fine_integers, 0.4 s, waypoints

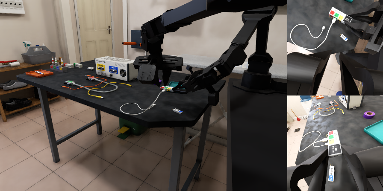R 388 -102 91, 79 -23 -57, -21 -97 11, 27. L 415 27 144, -4 -45 -89, -100 -4 6, 19. Camera 239 589 339, 37 -85 -38, -92 -40 2
38831,-10178,9088,26193,-2089,13396,2691,41475,2689,14409,19978,-18899,4090,1886

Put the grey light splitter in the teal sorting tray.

39826,-18415,9244,24440,-9166,10991,1686,39211,5850,16608,19911,-18902,4171,1886
